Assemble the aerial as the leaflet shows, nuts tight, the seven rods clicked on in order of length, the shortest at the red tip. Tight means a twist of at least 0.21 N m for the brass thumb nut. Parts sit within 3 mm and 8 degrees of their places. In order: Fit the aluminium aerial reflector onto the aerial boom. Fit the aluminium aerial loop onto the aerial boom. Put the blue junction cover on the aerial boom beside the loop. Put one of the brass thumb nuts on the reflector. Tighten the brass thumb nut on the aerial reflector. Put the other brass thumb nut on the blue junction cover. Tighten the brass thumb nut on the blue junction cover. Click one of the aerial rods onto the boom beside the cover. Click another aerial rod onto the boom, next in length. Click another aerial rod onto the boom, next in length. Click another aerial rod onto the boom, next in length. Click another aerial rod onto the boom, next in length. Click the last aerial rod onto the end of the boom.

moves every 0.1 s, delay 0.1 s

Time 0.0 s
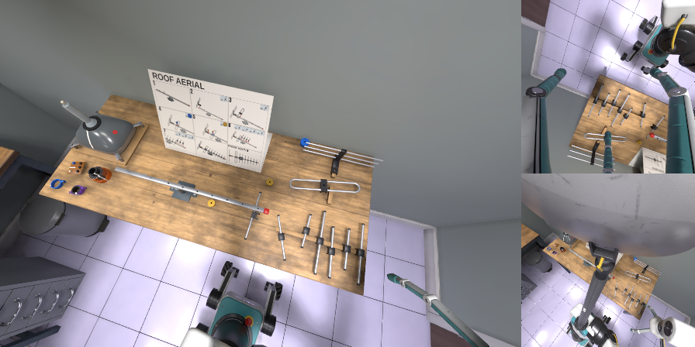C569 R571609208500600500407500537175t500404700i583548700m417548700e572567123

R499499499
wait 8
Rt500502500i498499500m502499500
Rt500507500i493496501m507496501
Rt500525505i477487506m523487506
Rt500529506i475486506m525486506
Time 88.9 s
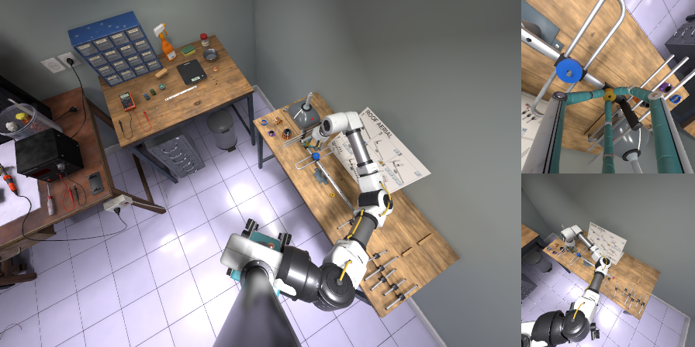C569 R567731383488597523440474576019t500486698i517509699m488507697e610681286

Rt500510497i482492494m509493497
Rt500503499i494497498m503498499
Rt500499500i501500500m499500500
Rt500499500i501501500m499501500
Rt500499500i501501500m498501501
Rt500498500i501501500m497502501
Rt500497500i502502500m495503502
Rt500497500m494503502
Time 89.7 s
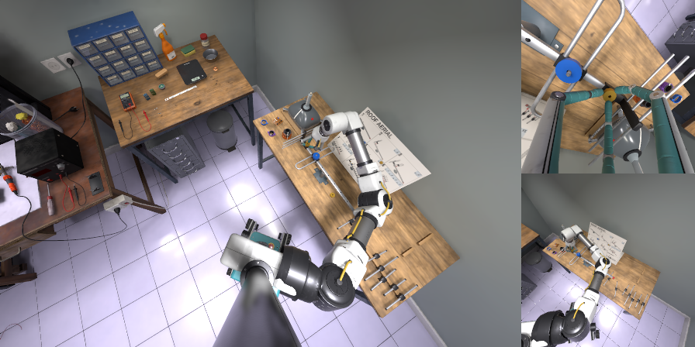C569 R567732383488597523440475576023t500482699i520510699m488507695e610681286

Ri500501500m493504503
Ri499499500m492504503
R499502499501496499500m492505503
R498502497506478496500m491505504
R498500496512458492500m495503502
R498497496514443488500t500498500i500501500m500499500
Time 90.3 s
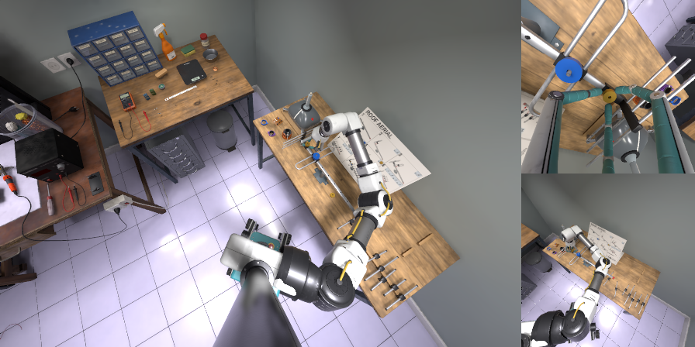C569 R567733382487596524434474571031t500480699i521510699m480512698e611681285

R499497497513438485500t500497500m501499500
R498499499511438483500
R498499500511438481500t500498501m500500501
R498498499510438481500
R499499499510437481500i500501500
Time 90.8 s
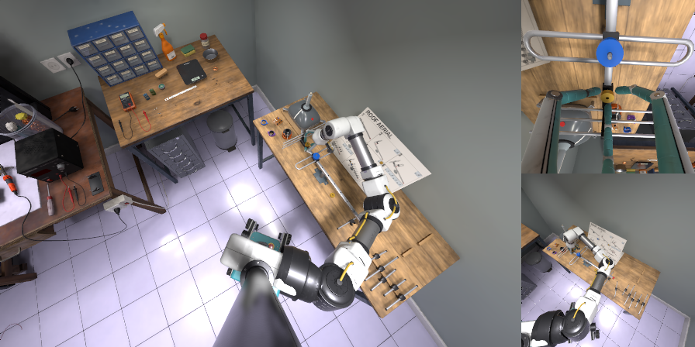C569 R566732382484595528402488485034t500476699i520511699m480512699e615679281

R499499499510437481500
R499499499511437481500
R499499499511438481500
R499499499511438481500
R499498500510438481500
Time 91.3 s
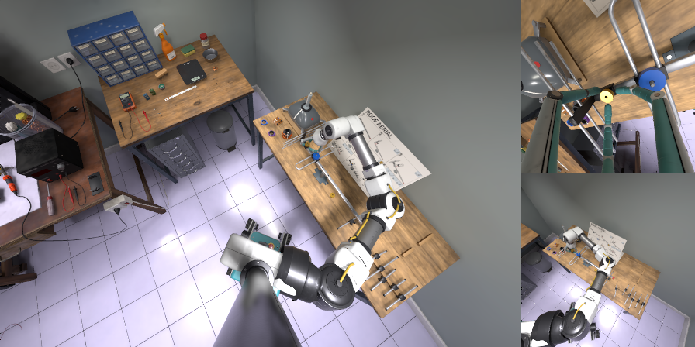C569 R566732381484595528458520412035t500476700i520512699m480512700e616676281

R499498500510437481500
R498499499510437481500
R498499499510437482500
R499499499511438482500
R499499499511438481500
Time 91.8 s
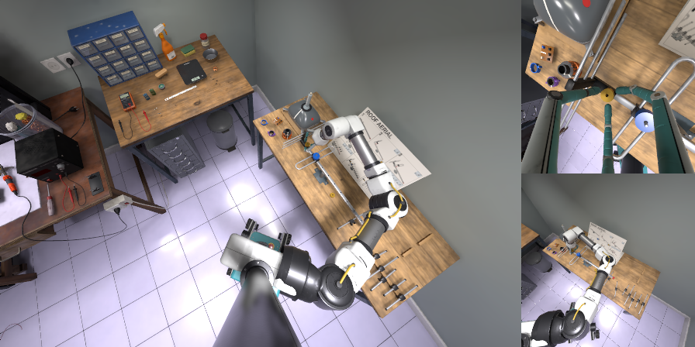C569 R566732381484595528554532422035t500476700i520512699m480512700e617673282

R499499499511437481500
R499498500510437481500
R499499500510437481500
R499499500510438481500
R499499499511438481500
